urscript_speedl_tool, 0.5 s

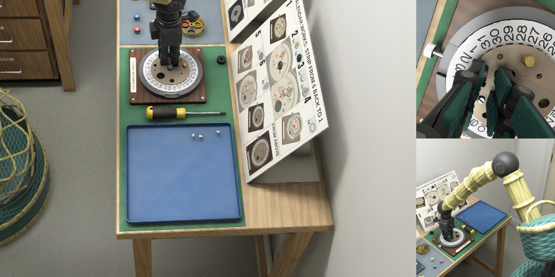R -17 1341 1096, 1 100 0, 22 0 -97, 14. Camera 1396, 6 85 53, 100 -7 0

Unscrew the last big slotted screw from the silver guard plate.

speedl(in_tool([-0.009, -0.022, 0.000, 0.02, 0.00, -1.35]), a=5)
rq_move(254)
